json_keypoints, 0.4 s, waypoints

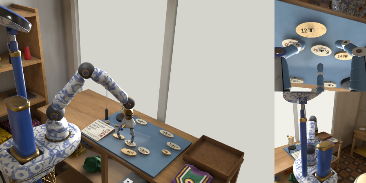R 370 -326 956, 0 0 -100, 30 96 0, 83, tips 0 -49 146, 43 25 147, -43 25 147. Base. Camera -706 -1250 1960, 70 57 -43, 64 -77 4
{"arm": {"points": [369.7, -326.0, 1075.8, 355.0, -375.4, 955.8, 385.4, -277.2, 955.7], "thumb": [0.0, -49.2, 146.1], "index": [42.8, 24.9, 146.8], "middle": [-42.8, 24.9, 146.5]}, "base": [0.0, 0.0, 0.000]}

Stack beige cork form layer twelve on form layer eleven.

{"arm": {"points": [329.8, -367.7, 1026.7, 316.4, -418.0, 906.9, 344.5, -318.5, 906.6], "thumb": [0.0, -49.4, 146.1], "index": [43.1, 24.9, 146.8], "middle": [-43.2, 24.4, 146.5]}}
